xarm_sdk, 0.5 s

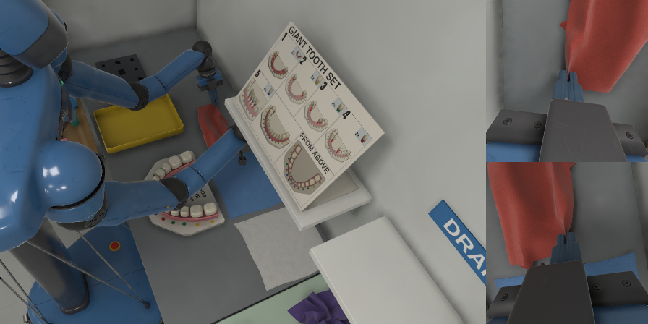R 612 157 37, 13 50 -86, 99 1 16, 3. L 618 371 39, 15 -34 -93, -99 0 -15, 2. Base. Camera 163 -695 1252, 30 50 -81, 92 -38 10
right.set_servo_cartesian([611.8, 157.4, 36.9, 169.7, -29.4, 95.8])
right.set_gripper_position(24)
left.set_servo_cartesian([617.9, 370.7, 39.5, -170.5, -19.7, -92.9])
left.set_gripper_position(20)
base.move(0.0, 0.0, 0.0)

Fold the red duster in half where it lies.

right.set_servo_cartesian([594.9, 158.0, 73.4, 149.1, -26.4, 105.6])
right.set_gripper_position(41)
left.set_servo_cartesian([600.9, 370.4, 76.4, -150.9, -17.7, -99.3])
left.set_gripper_position(37)
base.move(0.0, 0.1, 0.0)
